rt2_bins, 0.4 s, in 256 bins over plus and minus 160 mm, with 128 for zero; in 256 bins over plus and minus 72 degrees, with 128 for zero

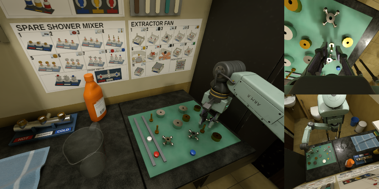R 552 -395 72, 0 0 -100, -91 -41 0, 24. Base. Head -13 34. Camera 242 -21 488, 80 -19 -57, -23 -97 0

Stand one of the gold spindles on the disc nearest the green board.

0 128 128 115 128 128 128 203 128 128 128 128 128
